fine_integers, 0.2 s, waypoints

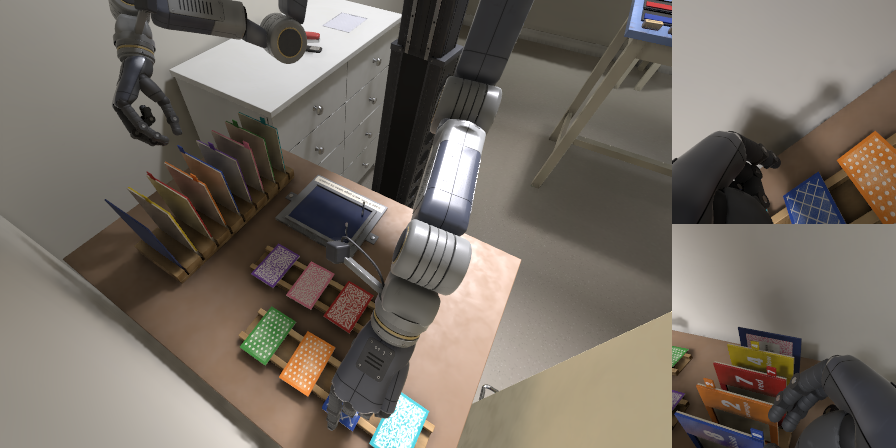R 551 -187 191, -10 58 -81, 99 11 -5, 17, tips 15 31 125, 24 62 125, 6 62 126, -10 40 67, -21 39 59. L 649 346 70, 0 0 -100, -99 -12 0, 67, tips 15 9 124, 15 -103 125, 6 -43 74, -10 -40 66, -21 -39 59. Base. Camera 742 383 571, -48 -38 -79, -63 77 1
55115,-18665,19092,-17492,-19161,-5140,1657,1534,3065,12454,2381,6207,12499,597,6238,12558,-1002,3984,6650,-2131,3904,5936,64927,34642,6982,-23433,20869,15,6721,1521,920,12397,1527,-10269,12473,611,-4334,7448,-1001,-3987,6646,-2100,-3898,5947,0,0,0

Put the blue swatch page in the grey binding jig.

55062,-18431,18766,-17489,-19165,-5139,1647,1527,3080,12453,2382,6251,12481,597,6230,12560,-1008,4001,6659,-2111,3901,5931,64928,34605,6931,-23439,20872,17,6754,1524,955,12343,1452,-10271,12449,609,-4337,7441,-1007,-4002,6619,-2072,-3895,5942,1,1,-1
